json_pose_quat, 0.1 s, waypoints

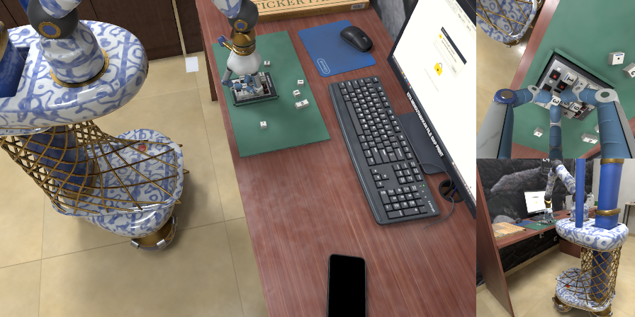R 508 -41 786, -1 0 -100, 99 16 -1, 16, tips 0 -15 132, 14 8 132, -14 8 133. Base. Camera 484 -822 1672, -1 52 -85, 100 -5 -4
{"arm": {"position": [0.508, -0.041, 0.786], "rotation": [0.003, -0.650, -0.760, 0.003], "gripper": 0.016, "thumb": [0.000, -0.015, 0.132], "index": [0.014, 0.008, 0.132], "middle": [-0.014, 0.008, 0.133]}, "base": [0.000, 0.000, 0.000]}

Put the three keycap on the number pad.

{"arm": {"rotation": [0.003, -0.648, -0.762, 0.003], "gripper": 0.017, "thumb": [0.000, -0.016, 0.132], "index": [0.015, 0.009, 0.132], "middle": [-0.015, 0.009, 0.133]}}
